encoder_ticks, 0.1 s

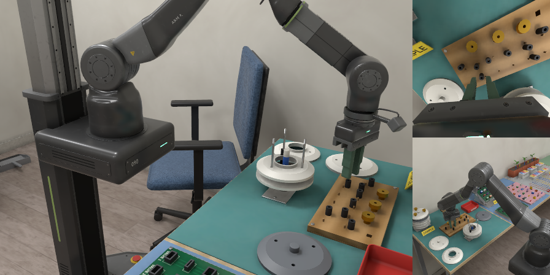R joints -16 59 66 0 55 40, 662 110 58, 0 0 -100, -39 -92 0, 22. Torso joints 509. Base. Camera 745 -754 480, -44 81 -39, 88 47 0
1861,2718,2804,2048,2670,2499,22,509,0,0,2048

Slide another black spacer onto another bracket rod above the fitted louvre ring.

1861,2733,2807,2048,2652,2499,22,509,0,0,2048
